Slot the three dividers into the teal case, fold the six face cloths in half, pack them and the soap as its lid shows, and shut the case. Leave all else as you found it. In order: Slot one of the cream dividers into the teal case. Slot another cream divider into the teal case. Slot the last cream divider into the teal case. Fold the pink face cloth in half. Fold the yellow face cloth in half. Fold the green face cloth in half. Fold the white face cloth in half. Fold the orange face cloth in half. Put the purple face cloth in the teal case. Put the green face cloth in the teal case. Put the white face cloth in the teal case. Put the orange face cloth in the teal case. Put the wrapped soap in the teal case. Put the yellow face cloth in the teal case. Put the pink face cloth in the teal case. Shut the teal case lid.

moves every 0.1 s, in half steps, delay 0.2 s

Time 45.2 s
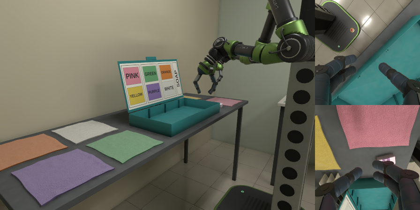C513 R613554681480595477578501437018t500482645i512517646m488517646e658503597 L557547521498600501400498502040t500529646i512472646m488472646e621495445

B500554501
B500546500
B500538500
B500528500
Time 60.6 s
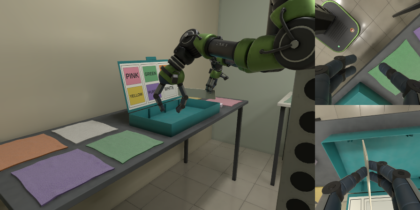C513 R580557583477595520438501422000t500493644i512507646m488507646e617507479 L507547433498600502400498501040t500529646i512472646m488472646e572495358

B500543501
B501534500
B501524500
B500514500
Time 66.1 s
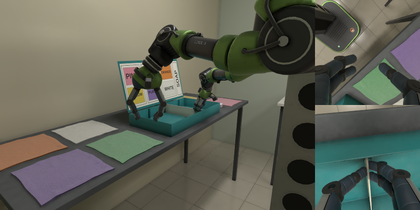C513 R562584568466594511440488421000t500493644i512506646m488507646e600507470 L491547413498600501400498501040t500529646i512472646m488472646e558495340

hold
R500500500
R500502500
R502504499
R501506498
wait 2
R501504498t500518491i500482491m500479488
R501500498t500506497i500494497m500492496
Rt500499500i500501500m500501500
R501496498t500498500i500502500m500502500
R497480497498500501500t500497500i500503500m500503500
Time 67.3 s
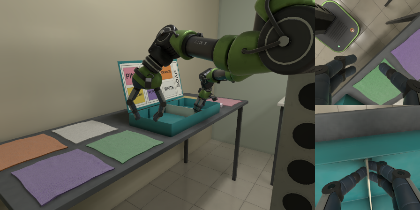C513 R562584568466593512440488421000t500492645i512507646m488507646e600507470 L491547413498600501400498501040t500529646i512472646m488472646e558495340

R494460495498500499500t500496500i500504500m500504500
R497442503504500499500t500492500i500508500m500507500
R506436513513500496500
R518450526525500495500
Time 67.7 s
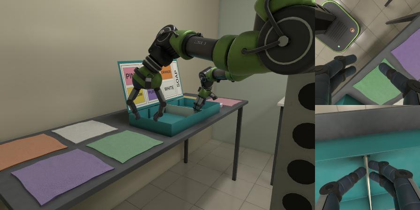C513 R561580568467594511440488421006t500488645i512511646m488511646e600507469 L491547413498600501400498501040t500529646i512472646m488472646e558495340

R526468532534498494500m500502500
R529478535538496493500
R527478534540494494500
R519476530542490494500
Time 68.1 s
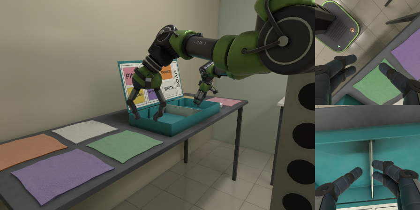C513 R564572573469592525440502420017t500482645i512517646m488516646e602507465 L491547413498600501400498501040t500529646i512472646m488472646e558495340

R512476526540486494500
R502474520538482495500
R496472514536478496500
R487474506534474496500
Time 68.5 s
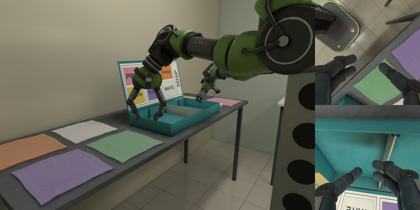C513 R567569578471586542445520419017t500482645i512517646m488516646e603507461 L491547413498600501400498501040t500529646i512472646m488472646e558495340

R481474499532472495500
R471476494528468496500
R467480487524466497500
R461484480520464498500
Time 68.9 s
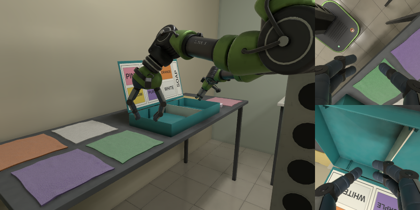C513 R565564580465576555459541418017t500482645i512517646m488516646e605507456 L491547413498600501400498501040t500529646i512472646m488472646e558495340

R457488475518462497500
R453492468513460496500
R452494464512458497500
R449496463508458498500
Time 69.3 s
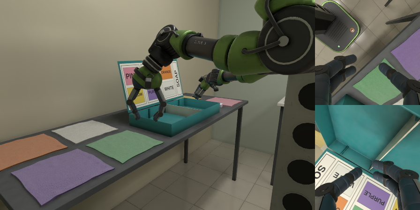C513 R557561577455570555478551417017t500482645i512517646m488516646e606506453 L491547413498600501400498501040t500529646i512472646m488472646e558495340

R450498465505458496500
R450502465503458495500
R451504467500458494500
R452506471498458492500
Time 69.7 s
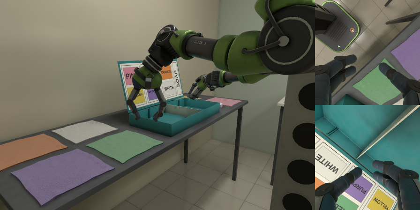C513 R548560570444569546501556417017t500482645i512517646m488516646e606506452 L491547413498600501400498501040t500529646i512472646m488472646e558495340

R455506476495458491500
R461508480492460488500
R464508484492460486500
R469508488489462484500
